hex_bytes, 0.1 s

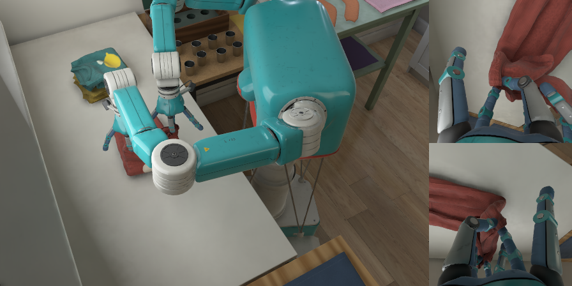R -117 884 738, 1 98 -19, 5 -19 -98, 1, tips 0 -15 121, 83 0 119, 0 -1 122, -76 0 122. L -229 891 678, 1 98 -18, -6 18 98, 0, tips 0 10 122, 76 0 122, 0 -3 125, -76 0 122. Base. Camera 1799, 1 79 61, 100 -1 0

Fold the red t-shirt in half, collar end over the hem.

7DA7A98037DC8037E7FFF8008008008008008008008008008008008008218538008157FA7E8FFF800800800800800800800800800800800800800800800
